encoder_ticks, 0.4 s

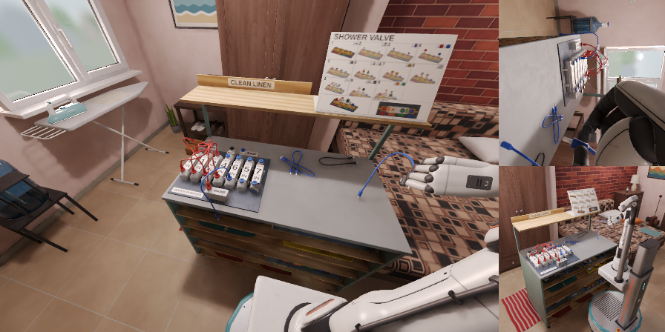R joints 55 19 90 14 123 140, 531 -278 1106, 75 19 -64, -19 98 7, 0, tips 24 52 154, 26 78 156, 9 65 88, -15 62 79, -31 59 72. Torso joints 470. Base. Head 14 43. Camera 21 174 1541, 71 17 -69, 23 -97 0
2674,2269,3071,2203,3444,3637,0,24,52,154,26,78,156,9,65,88,-15,62,79,-31,59,72,470,0,0,2048,2202,2542

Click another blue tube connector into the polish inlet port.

2661,2217,3008,2169,3538,3683,0,29,77,140,31,55,141,9,65,88,-14,62,78,-31,59,72,470,0,0,2048,2202,2542
